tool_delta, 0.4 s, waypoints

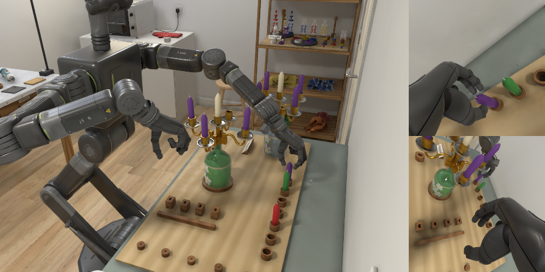R -106 516 858, -1 100 0, 88 0 48, 46, tips 15 16 124, 24 77 126, 6 77 126, -10 41 66, -21 39 60. L 299 706 1077, 0 100 0, -93 0 36, 28, tips 15 -25 124, 23 -67 126, 6 -68 125, -10 -40 66, -21 -39 59. Base. Camera 1571, -1 48 88, 100 2 0

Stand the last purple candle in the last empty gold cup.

R500500500500500500499t500500500i500500500m500500500r500500499l500500500 L500499515500500500486t500495500i500509499m500508500r500500499l500500500 B500500500
